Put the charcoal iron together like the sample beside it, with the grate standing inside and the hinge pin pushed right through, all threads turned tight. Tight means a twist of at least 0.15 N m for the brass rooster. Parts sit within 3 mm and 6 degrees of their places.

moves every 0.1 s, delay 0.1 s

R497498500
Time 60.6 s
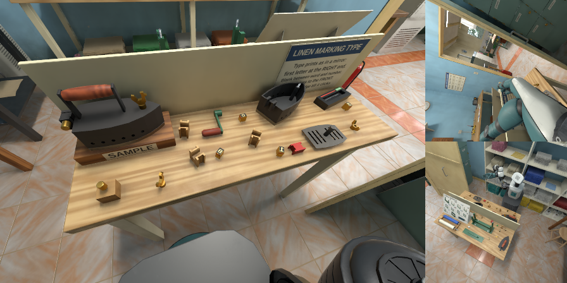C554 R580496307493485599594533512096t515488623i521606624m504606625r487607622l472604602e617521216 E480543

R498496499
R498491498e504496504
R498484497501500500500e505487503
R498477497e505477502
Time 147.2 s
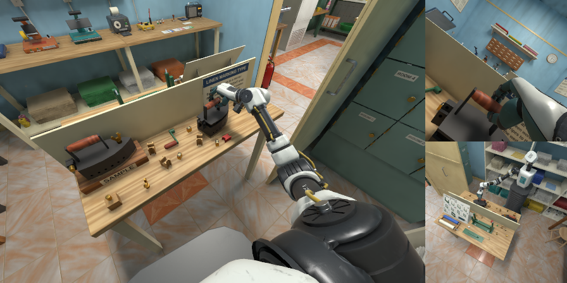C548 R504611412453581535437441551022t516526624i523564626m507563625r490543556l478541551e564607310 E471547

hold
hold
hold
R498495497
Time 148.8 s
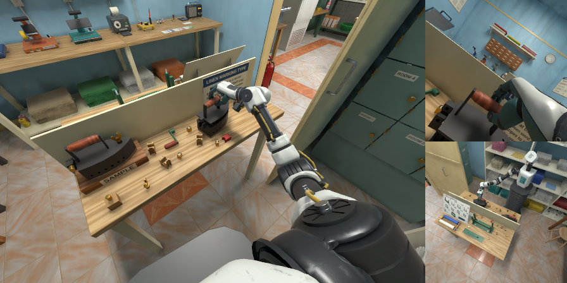C548 R504609412453580536439441552022t516526624i523563626m507563625r490543556l478541551e565607310 E471547

R500505498
R500504498
Rt502525492i499487496
R500498498
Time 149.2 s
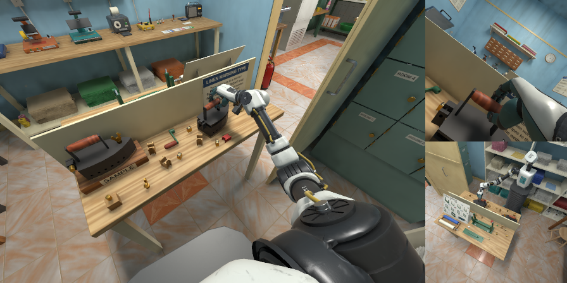C548 R504613412453580536439441552022t516526624i523563626m507563625r490543556l478541551e564608309 E471547

hold
hold
R500499498
R500502498
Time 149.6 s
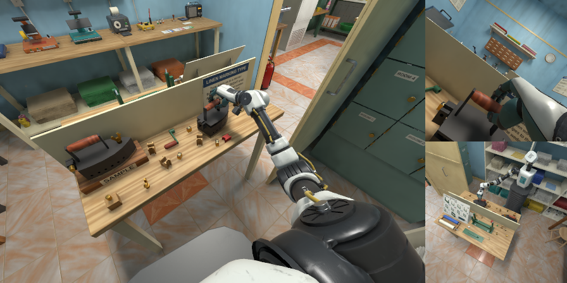C548 R504613412453580536439441552022t516526624i524563626m507563625r490543556l478541551e564608309 E471547

R499503497
R499502497
hold
R500498498
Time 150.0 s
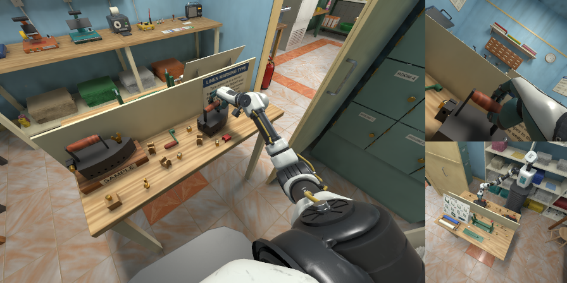C548 R504615412453580536439441552022t516526624i524563626m507563625r490543556l478541551e564609308 E471547

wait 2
R499499499t501513497i499493498m499496498
Rt500499500i500499500m500499500
R500498498t500498500i500502500m500502500
Rt500496500i500504500m500504500
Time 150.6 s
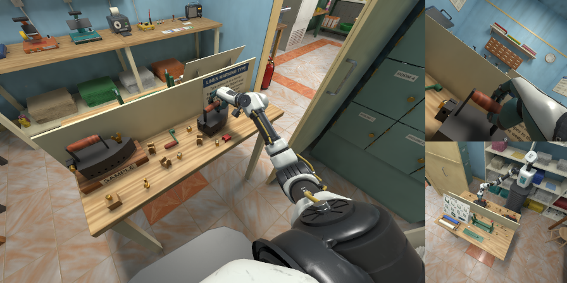C548 R504615412453580536439440552024t515524625i524564626m507564625r490543556l478541551e564609309 E471547

R500499498t500492500i500511499m500511500r500499502l500499501
Rt500489499i500514499m500512500r500500504l501497503
Rt500494500i500509499r500499504l500498505
Rt500499500r500497504l500499503
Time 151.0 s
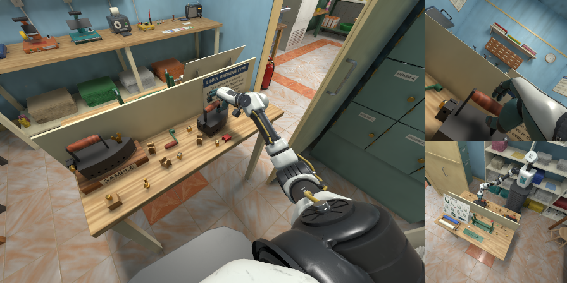C548 R504615412453580536439440552045t515515624i524576626m507575625r490542559l479539553e564609309 E471547

Rr500498504l500500502
Rr500499505l501500502
R502494497
R506487494l500500502
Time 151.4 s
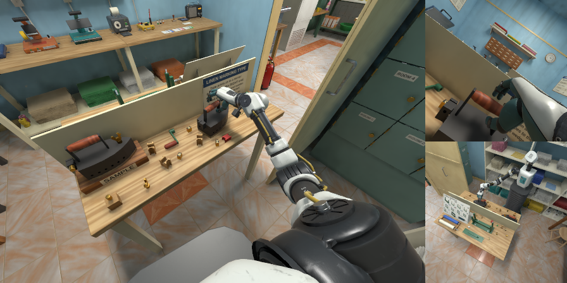C548 R504615412453580536439441552046t515516625i524578625m507577625r490540565l479539557e564609309 E471547

R511478490l500500502
R515472487
R516470486
R513474487l500500501
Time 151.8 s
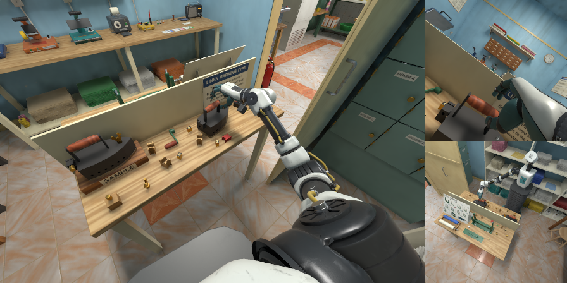C548 R509607409453580536439441552046t515516625i524578625m507577625r490540566l479539559e572606308 E471547

R508481491
hold
R500496498
hold
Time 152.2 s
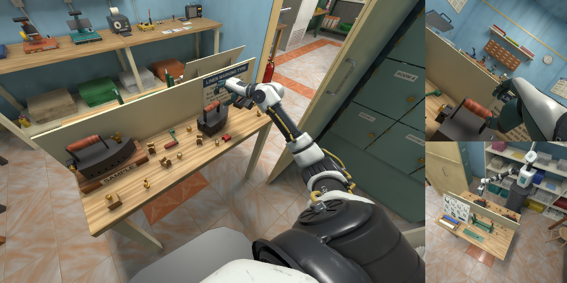C548 R512601406453580536439441552046t515516625i524578625m507577625r490540566l478539560e580601307 E471547

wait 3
R500499499
hold
hold
R500498499
hold
hold
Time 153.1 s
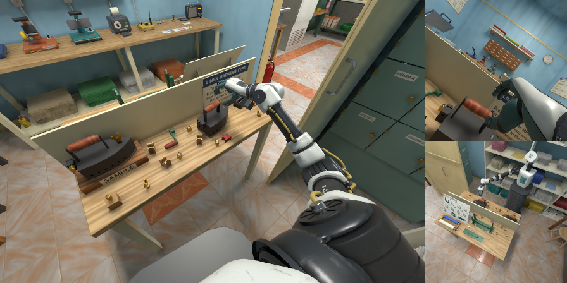C548 R512602406453580536439441552046t515516625i524578625m507577625r490540566l478539560e580601306 E471547

hold
Rt500497500i499504501m499496498
Rt500489501i497513502m498480487
Rt500479501i495519501m499472472
Rt500479499i494521498m500473459
Rt500483497i494515496m502487465
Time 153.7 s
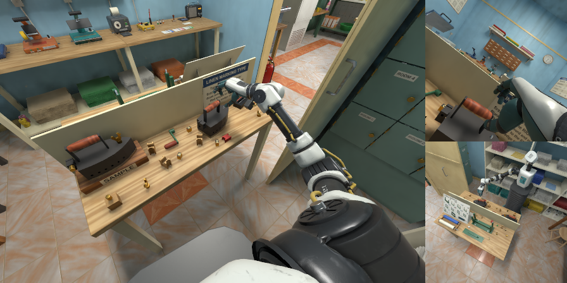C548 R512602406453580536439441552058t515500626i520595627m504552604r490540566l478539560e580601307 E471547

Rm501495479
Rm500499492
hold
Rm500500499
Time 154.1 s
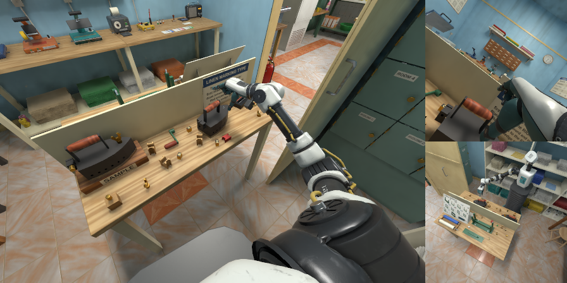C548 R512602406453580536439441552069t515488623i515602625m506543575r490540566l478539560e580601307 E471547

Ri500504499
R497500496501499499500t500510501i500490500
R494504492502497497500t500512502i500488501
R489508486503494494500t500515501i500487500
R485512480505491492500t500512500i500489500
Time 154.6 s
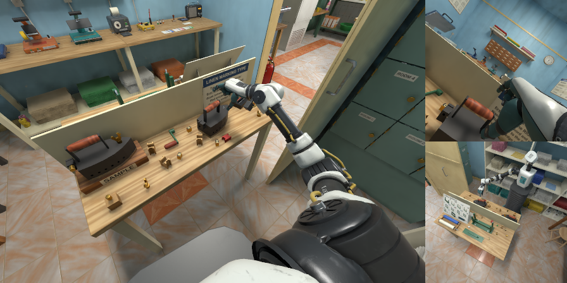C548 R511602405453581536437441550057t515496624i515593626m506543575r490540566l478539560e580601306 E471547

R482514476507489491500t500510500i500489500
R481516473508487490500t500511500i500488500
R481516472509486489500t500511500i500488500
R482515471509485489500t500510500i500495500
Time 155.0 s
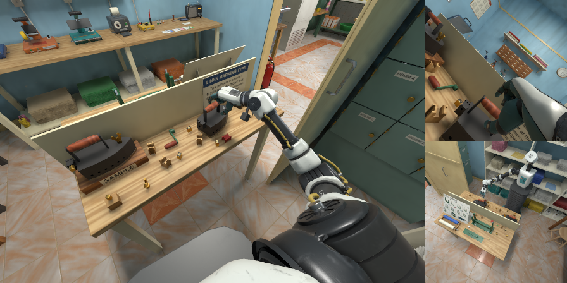C548 R505609397458583537424446535037t515510625i515580626m506543575r490540566l478539560e578605303 E471547

R483514471509485490500t500509500i500495500
R484514470509485491500t500500499i500496500
R484512471509486492500t501506499i501488498m500500498r500500499l501500499
R485511471510486493500t500502500i500498500m500501500r499500500l501500500
